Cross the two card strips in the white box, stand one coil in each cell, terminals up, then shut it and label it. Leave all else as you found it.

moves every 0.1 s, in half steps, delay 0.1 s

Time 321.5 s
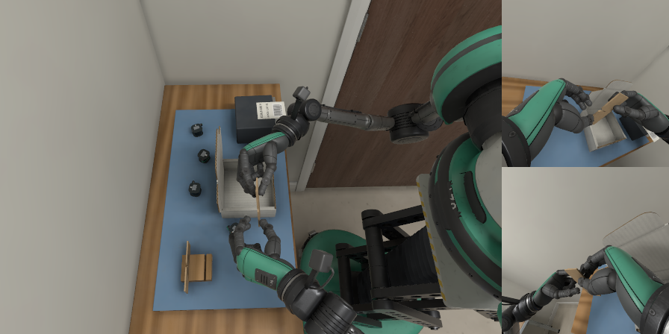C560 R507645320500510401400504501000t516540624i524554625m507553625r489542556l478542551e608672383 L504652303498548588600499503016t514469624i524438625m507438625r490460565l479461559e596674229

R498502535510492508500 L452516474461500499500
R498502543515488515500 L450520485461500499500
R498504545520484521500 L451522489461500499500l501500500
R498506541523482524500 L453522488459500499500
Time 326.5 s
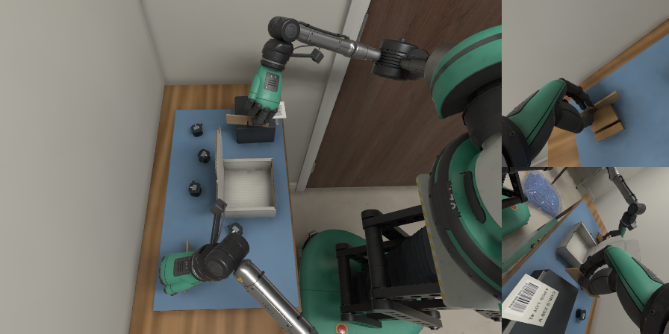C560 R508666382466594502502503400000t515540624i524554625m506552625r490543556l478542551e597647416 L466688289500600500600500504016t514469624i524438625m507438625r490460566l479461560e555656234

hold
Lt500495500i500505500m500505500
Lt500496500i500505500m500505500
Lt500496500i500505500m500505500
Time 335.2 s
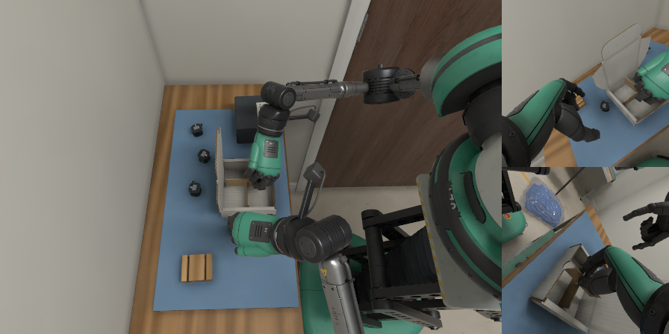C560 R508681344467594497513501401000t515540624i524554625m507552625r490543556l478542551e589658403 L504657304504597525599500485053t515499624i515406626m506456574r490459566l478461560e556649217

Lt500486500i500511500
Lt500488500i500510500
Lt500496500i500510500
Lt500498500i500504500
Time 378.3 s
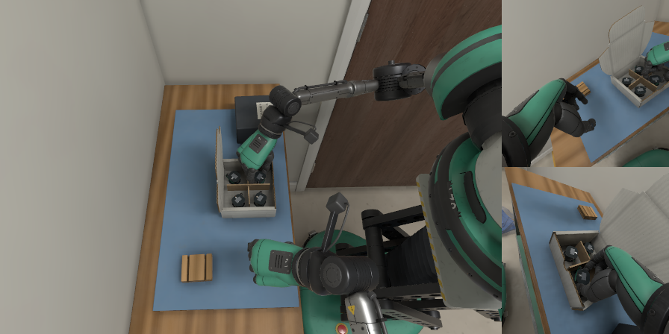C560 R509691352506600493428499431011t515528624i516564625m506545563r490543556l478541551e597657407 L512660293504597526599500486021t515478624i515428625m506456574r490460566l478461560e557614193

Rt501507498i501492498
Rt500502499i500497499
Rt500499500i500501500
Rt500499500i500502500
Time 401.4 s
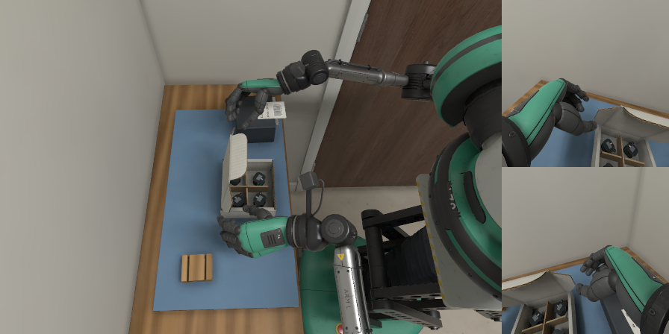C560 R495661375456567440414488549024t515527625i521566626m505566625r487566621l472568609e618658407 L494660312454566559584512552040t514487627i519416628m503448612r488446613l474439606e552641214

Li497484496m502503474r501508462l503516459
Lt500509498m500500487r501500482l501505474
Lm500500493r500499492l500500489
Lr500499497
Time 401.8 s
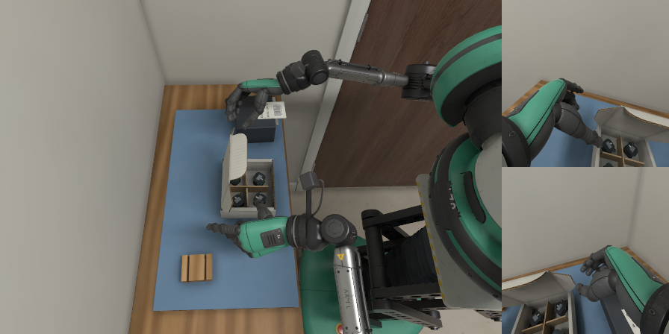C560 R495661375456567440414488549024t515527625i521566626m504566625r487566621l472568609e618658407 L494660312454566559584512552071t515512623i515395624m506456577r490460569l479461564e552641214

Rt500499500i500502500m500499500 Lr500500498l500500498
Rt500491502i499512502m500492494r500495498l500499500 Lr500500499l501500498
Rt500477502i497526502m500481478r501482485l503487495
Rt500467499i495530499m501480462r502472463l507473479 Ll500500498
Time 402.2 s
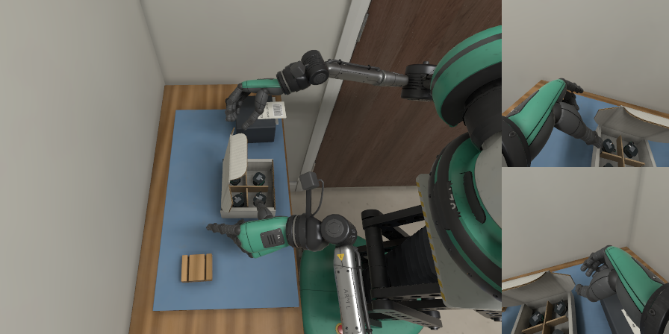C560 R495661375456567440414488549030t515523626i520573627m504562622r487564620l472568609e618658407 L494660312454566559584512552071t515512623i515395624m506456574r490460567l479462562e552641214

Rt500469497i495527496m503486461r502479453l507472461
Rm502495475r501492461l504485460
Ri499510497m500499487r501500483l501497471
Rm500500493r500502494l500500489
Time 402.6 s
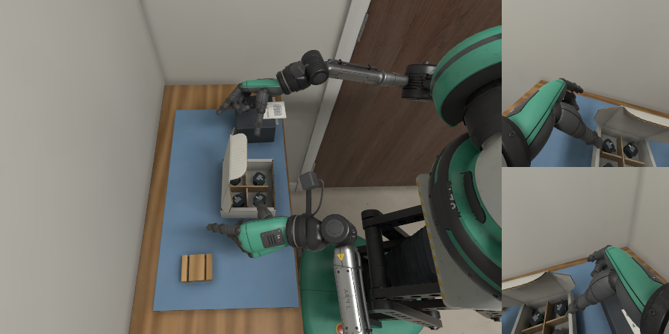C560 R495661375456567440414488549069t515489623i515602625m506543580r490539570l479538568e618658407 L494660312454566559584512552071t515512623i515395624m506456574r490460566l478461560e552641214

Rr500500498l500500498
Rr500500498l500500498
Rr500500498l500500498
R498498490t500510502i500495502 L496500509t500495501i500510501
R493498471500498500500t500516502i500489502l500500499 L491500526t500490501i500516501
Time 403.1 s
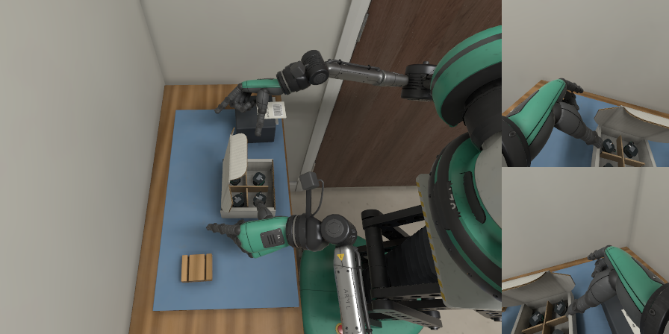C560 R495661375456567440414488549072t515488623i515606624m506544574r490540567l479539561e618658407 L494660312454566559584512552071t515512623i515395624m506456574r490460566l478461560e552641214

R490498459t500516501i500489501 L487500539502498500500t500489501i500516501
R488496459498498500500t500511500i500488500 L487500539t500487500i500513500
R493496471t500509500i500490500 L491500528t500488500i500513500
R497498484t500512500i500488500 Lt500488500i500513500
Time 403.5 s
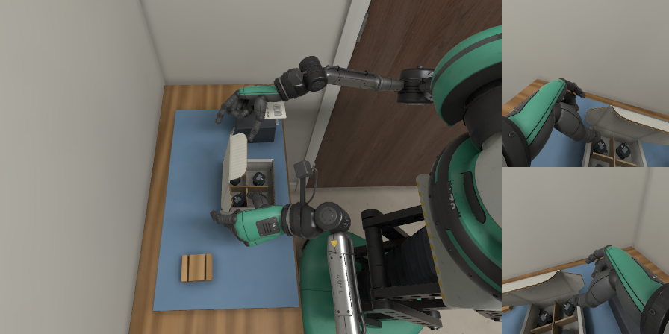C560 R494661369457566439413488548048t515505625i515593625m506544574r490540566l478539560e614661405 L492661319453566559584512553050t515500624i515413625m506456574r490460566l478461560e549643221

Rt500513500i500488500 Lt500487500i500512500
Rt500510500i500489500 Lt500489500i500512500
Rt500509500i500488500 L500500500t500490500i500511500
Rt500508500i500488500 Lt500491500i500511500
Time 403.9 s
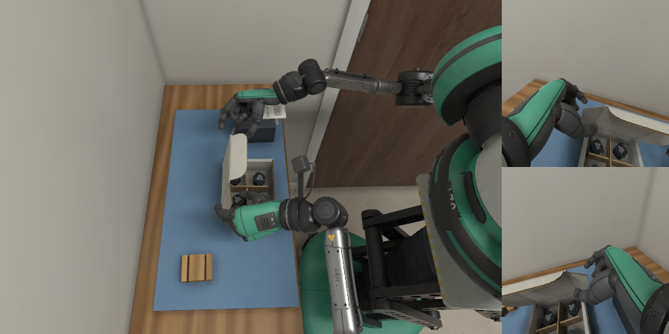C560 R493660367457566439413488548028t515518625i515578626m506544574r490540566l478539560e613661404 L492661320453566559584512553028t515485624i515428625m506457574r490460566l478461560e549643222

Rt500509500i500488500 Lt500490500i500504500
Rt500511500i500489500 Lt500490500i500505500
Rt500504499i500495499 Lt500492500i500501500
Ri500497500 Lt500498499i500506499r500500499l500499499
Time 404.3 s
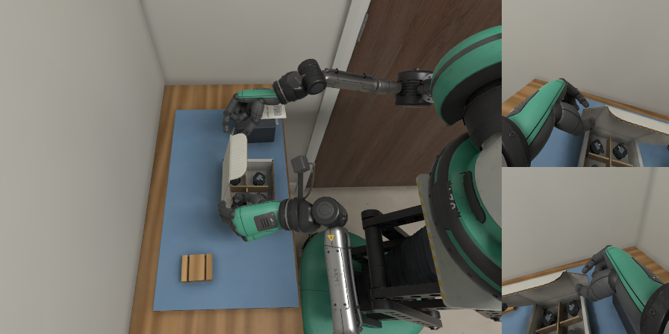C560 R493660367457566439413488548011t515528625i515564626m506543574r490540566l478539560e613661404 L491661320453566559584512553012t515474624i515437625m506457574r490460566l478461560e549643222

Rt500501500i500498500 Lt500499500i500502500
Rt501507499i501493499m500500499r500500499l501500499 Li500501500
Rt500501500i500499500m499500500r500501500 Lt501494499i501503499m500500499
Rt500501500i500499500m499500500 Lt500498500i500499500m500500501r500500501
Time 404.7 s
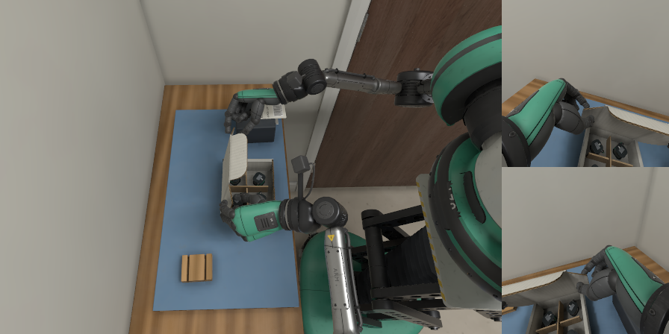C560 R493660367457566439413488548007t515530624i516561626m506543574r490540566l478539560e613661404 L492661320453566559584512553007t515471624i516441625m506457574r490460566l478461559e549643222

Rt499499501i499503501m500500501r500500501 Lt500498500i500501500
Lt500495499i500505499m500500499r500499499l501500499
Rt500504500i501495500l500500501 Lt500497500i500503500m499500500r500499500l501500500
Rt500506500i501494500 Lt499496501i500503501m499500500
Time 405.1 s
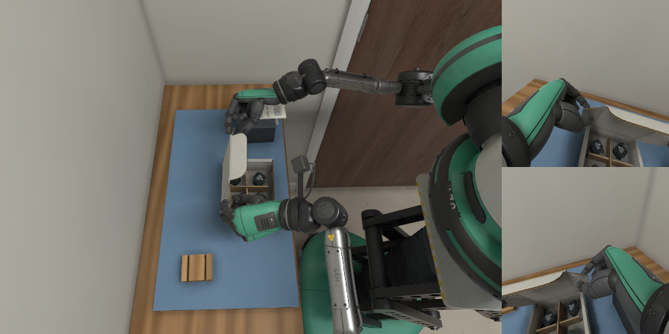C560 R493660367457566439413488548004t515533625i515560626m506543575r490540566l479539559e613661404 L492661320453566559584512553001t515466624i516444624m506457574r490460566l479461559e549643222

Rt500507500i501493500 Li500501501m500500501r500500501
Lt500496500i501503500
Rt500506499i500499499 Lt500494500i500505500
Ri501493498m500500499r500500499l500500499 Lt500496499i500503500
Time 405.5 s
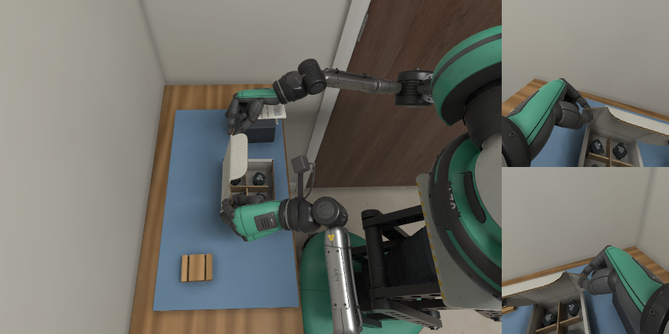C560 R493660367457566439413488548000t515539625i516555627m506543575r490540566l479539560e613661404 L492661320453566559584512553000t515463625i517446625m506457574r490460566l479461559e549643222

Rt501509497i502488496m500500497r500500498l500500498 Lt501494498i501505498m500500499r500500499
Rt502514494i503484494r500500497l501500497 Lt502489495i502510495m500500497r500500497l500500498
Rt502515494m500500497r500500497 Lt502485494i502513494
Rt502516494i502488495m500500497r500500497l501501497 Lm500500497r500500497l500500497
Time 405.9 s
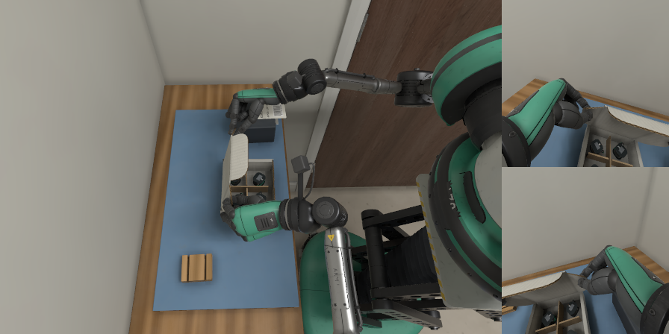C560 R493661367457566439413488548000t515538625i517551625m506544572r490540565l479539558e613661404 L492661320453566559584512553000t515461624i517447625m506457573r490460565l479461559e549643222

R504498497500504500500t501515494m500500497r500500497 L502498502500496500500i502512495m500500497r500500497
R506498497498512500500t501515494i500487494m500500497r500500497l500500498 L505500503502490500500m500500497r500500497l501499498
R509500494498520500500i500486494m500500497r500500497l500500498 L509500504502484500500m500500497r500500497l501499498e495508527
R511502494498524498500 L511500504504478501500m500500497r500500497l500499498e494510534
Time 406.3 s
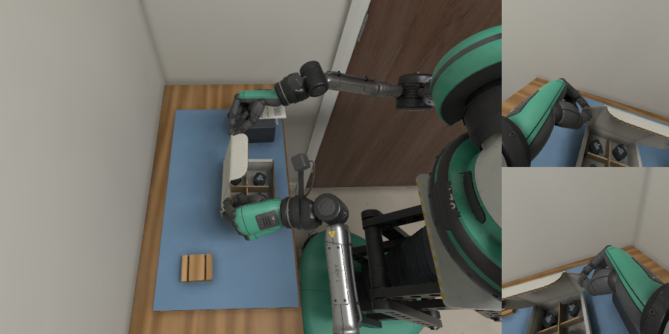C560 R494660367454566440416489553000t515540624i517553626m506544568r490540561l479539555e614663402 L492661321451566557581511557000t514460624i517447625m506456569r490460561l479460556e548644224

R513502492496522499500t504513495m500500497r500501497l500501498 L512500508504480501500
R514504487496520501500 L513502514502486500500m500500497r500499497l500500498
R515504483498516500500i503485494m500500497l500501498 L514502518502490500500
R516502475498510500500e509512474 L515500524502490500500t503489497m500500497l500499498
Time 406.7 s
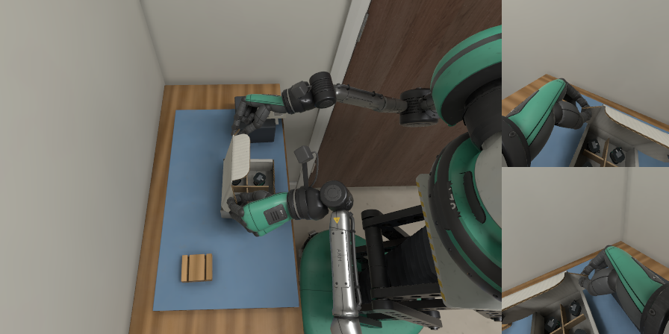C560 R496661365445565447425490566000t514541623i516554626m506544565r490541558l479540553e616668393 L494661322444565552574510567000t514458623i516446625m506456566r491459558l479459553e548646230

R515502471498508498500t504511496m500501498r500501499l500501499 L513500528502492500500
R511502470498508498500 L511500528502492500500t504492497m500499498r499499499
R507500474 L510502522
R505500483500496500500t499512495i502482493r499501499l500501499 L507500515500504498500t501490496r499499499l500500499
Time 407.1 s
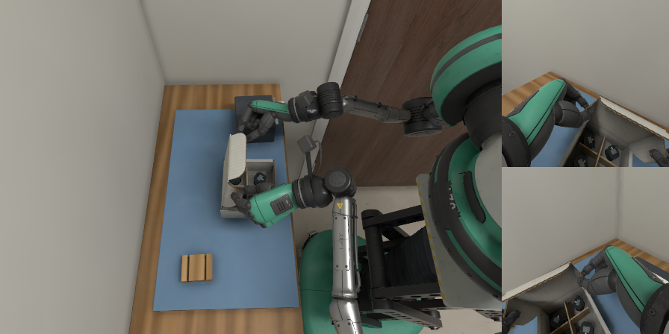C560 R498661361441565451430491571000t518540624i517555626m506545563r490541557l478541551e618671388 L496661326440564548568510572000t516459624i516445626m506456563r490458557l478458552e547648237

R504500487502488498500t499507498i501491497r500501500 L504500511500512498500t499494498i501508497
R504500487502486498500t499500500i500499500r500499500l500499500 L502498512500514498500t498499500i500501500m500501500r501501500l500500501
R501500486500486498500t499499500i499500500r500499501l500499501 L503498514500514498500t498501500i500499500r501501501l500500501
R501500486500486498500t499499499i500500499 L502500512498514498500t498502500
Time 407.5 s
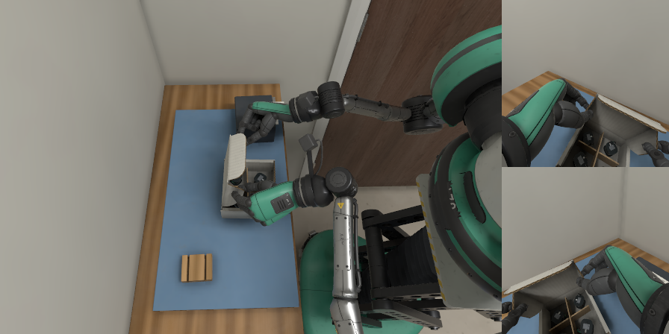C560 R499661360445565449427491567000t519539624i517559627m506545563r490541557l478541551e618670389 L497661327443565551572509568000t517460624i515441627m506456563r490458556l478458552e547648237

R498502490502480498500t499501500i501496499 L501502508497520496500t499500500
R497502496505472495500t499501500i501496499 L499502504495528495500t499500500e495482464
R498500500507466495500t499497499i501499498m500500501 L498500502493534493500t499504499i500500498m500500502r500500501
R498500500509464494500t497492499i499503497m500500502r500499504l501499503 L500502500491536494500t498508499i500499498r500501502l501502503
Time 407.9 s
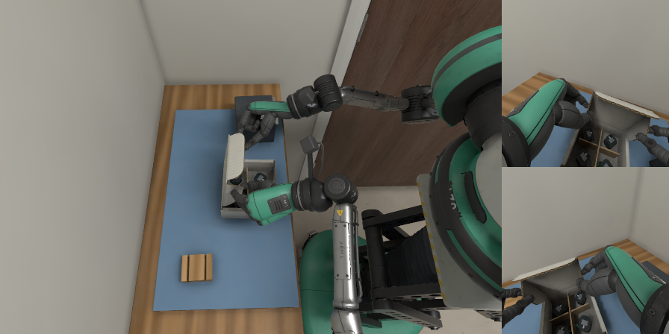C560 R500661359454568443417491556003t519536625i517563628m506545563r490541557l478541552e617667395 L497661328453568556581510557002t517463625i515437627m506456563r491459557l478458552e547646233

R498502500507464495500t497496499i500497497l501499504 L500502500493538495500t498505499i501502498
R497500505507462495500t497493500i499501497m500499507 L498500498493540495500t499507500i501500498m500500506r499499504l500501502
R497498507505462495500t499497500m500500505r500500502l500500503 L497500496493540495500t500503500m500500504r499500504l501502503e503466449
R495498507506462497500m500500503r500500502l500500503 L497500496495540495500r500501504
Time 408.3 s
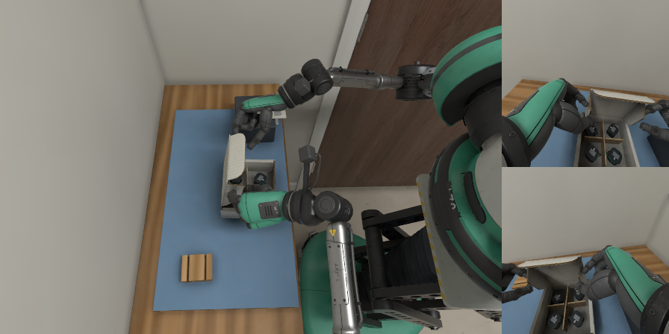C560 R500661360472573437406492532010t516530624i515566625m506544567r490540561l478540555e613659407 L498661327471573562594509534010t515470624i515434625m507456568r490459560l478460555e547642223

R495498505506462497500m500500502r500500502l500500502 L497498496495540497500i500501500m500500502r500502503l501501503
R495498505506462497500i500498500m500500502r500500502l500500502 L497500494495540497500m500500502r500500502
R495496507506462497500r500500502 L495500495495540497500i500502500r500500502
R493496505504462497500m500500502r500500502 L495500497495540497500i501503500m500500502l500500501
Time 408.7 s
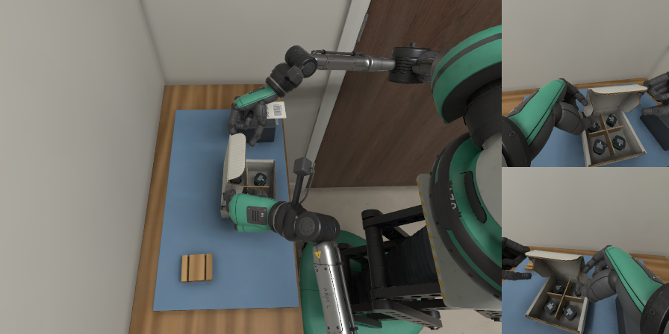C560 R500661361491576435400494506012t515528624i515566624m507544570r490540564l478540558e607650415 L497661326490575565599507508012t515471624i515433625m507457570r490460564l479462558e548635214

R493496503504470497500i500498501m500500502r500500502l501499501 L496500499495530497500m500500502r500500502l500500501e493466483
R494498501504484499500m500500502 L494498501496516499500m500500502
R496498499t500503500m500500503 L494498501496506499500t500498501i500503501m500500503l500499501
R495498497504500499500t500501500i500502500 L494498503
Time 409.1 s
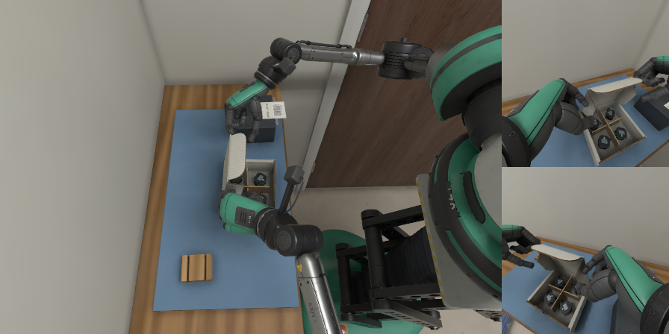C560 R498661362503577437401495489010t515528624i515564625m507544572r490540566l479539559e600648417 L496661325502577563599506490010t515471624i515435624m507457572r490460566l479461559e547629211

R495500497t500506499i501497499m499500500r500500499l500500499 L496498503498500498500t500500501i500500501
Rt500510498i501492498m500500497r500500497l500500497 Lt500494499i500504499m499500500r500499499
Rt501513496i502489497l501500497 Lt500499500i500501500r500499500
Rt501510497i502490497m500500497r500500497
